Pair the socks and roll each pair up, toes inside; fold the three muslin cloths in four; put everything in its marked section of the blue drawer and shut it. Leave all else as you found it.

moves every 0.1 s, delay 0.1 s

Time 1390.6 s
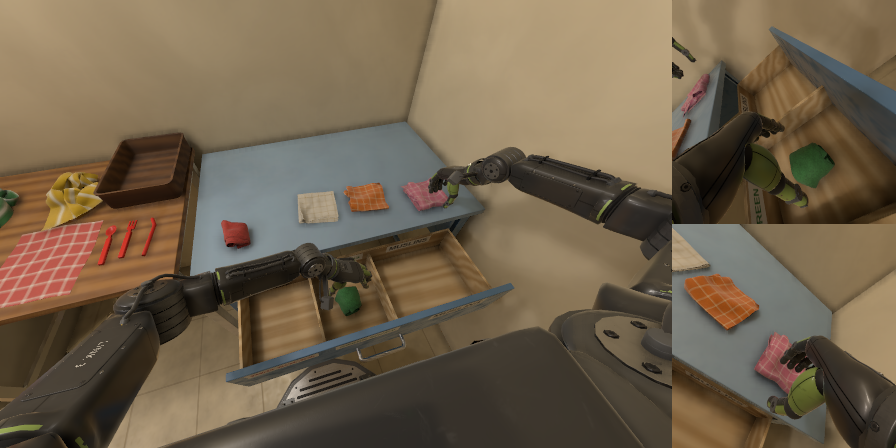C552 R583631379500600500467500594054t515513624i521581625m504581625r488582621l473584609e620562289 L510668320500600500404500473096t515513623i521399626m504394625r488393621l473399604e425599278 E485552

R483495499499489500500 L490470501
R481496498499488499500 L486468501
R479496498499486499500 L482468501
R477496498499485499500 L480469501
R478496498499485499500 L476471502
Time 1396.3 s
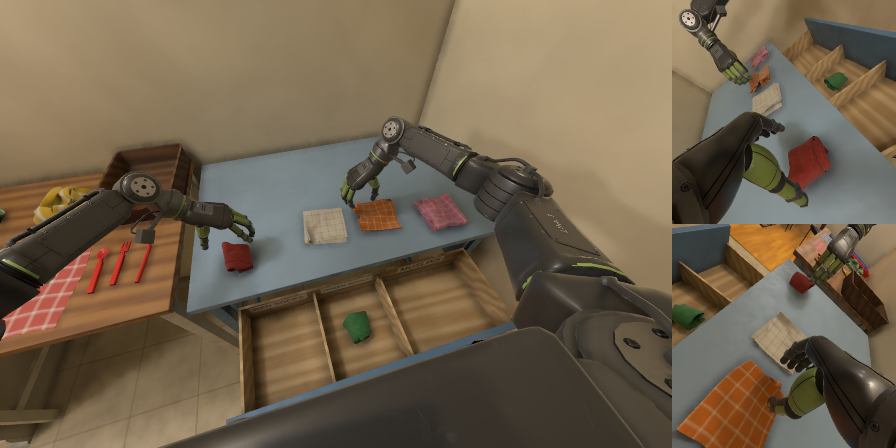C553 R523631375512599503405512470054t515513624i521581625m504581625r488582621l473584609e578573321 L429628335500600499404500473096t515512623i521399626m504394625r488393621l473399604e383573260 E485552

R500500499t500501500i500499500m500499500r500499500l500499500 L500501499
R500502499 L501503499
R500503499500501501500 L502505498
R500504498500502501500 L502506497500499500500
R500506498500502501500 L502509496
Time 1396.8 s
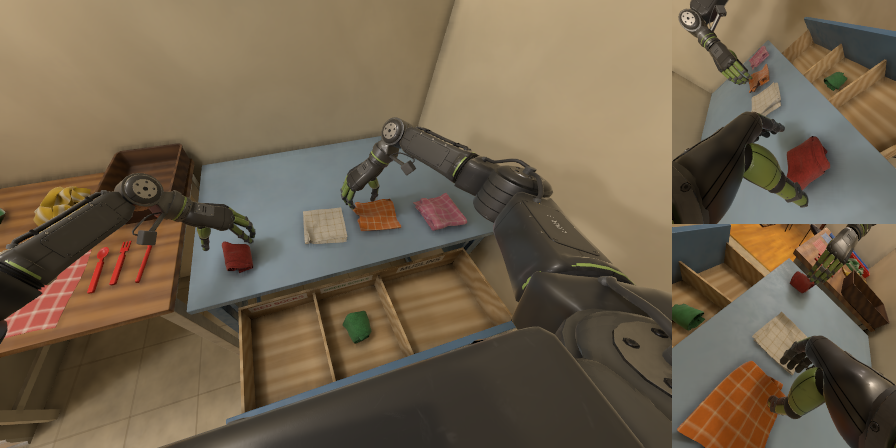C552 R523632375511599503405512471052t515513624i521580625m504580625r488581621l473583609e578573321 L429630334500600499404500473096t515512623i521399626m504394625r488393621l473399604e384574260 E485552

R500508497500502501500 L502512495501499500500
R500510498499502501500 L502514496501499500500
R500510498500502501500 L502516496
R499509498500502501500 L502517497500499500500
R500509498 L501516497
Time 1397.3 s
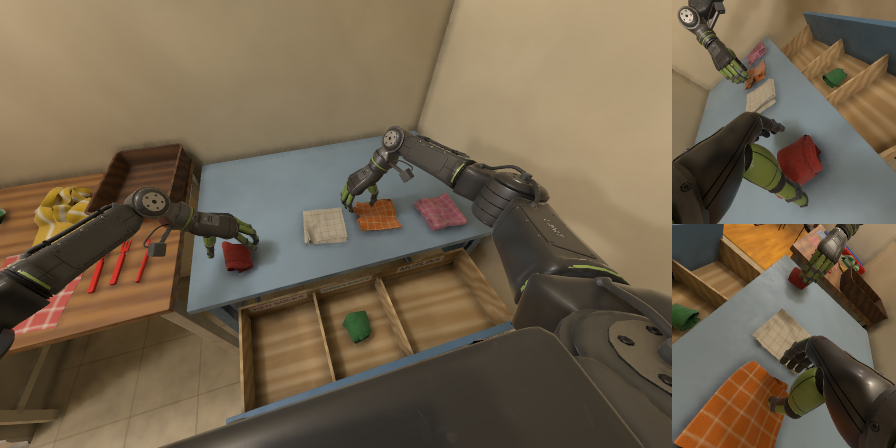C552 R522637375509600502404510474052t515513624i521580625m504580625r488581621l473583609e578576320 L430637333500600500404500471096t515512623i521399626m504394625r488393621l473399604e384577259 E485552

R500508498 L501514498
R500507498 L501513498
R501505499500500501500 L500511498
R501503499 L500508499
R500502499 L500505499
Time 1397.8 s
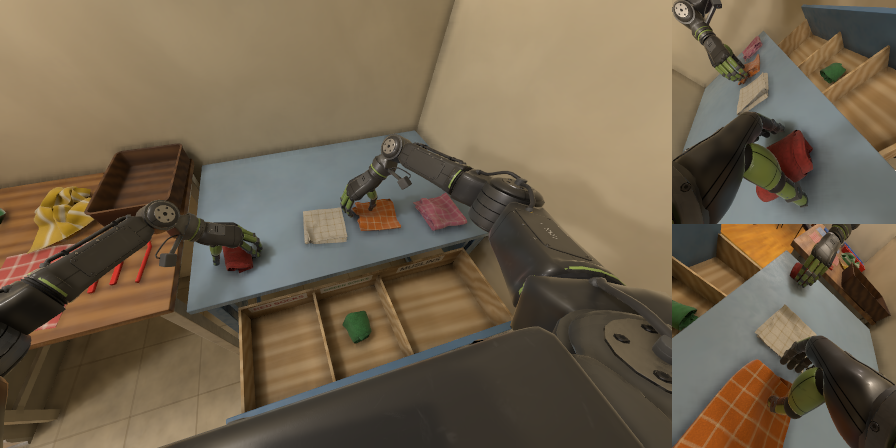C552 R522642374508600502403509475052t515513624i521580625m504580625r488581621l473583609e577578319 L430646332500600500404500470096t515512623i521399626m504394625r488393621l473399604e385581259 E485552

R500501498 L500503499
hold
hold
L501499499
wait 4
L501498500
hold
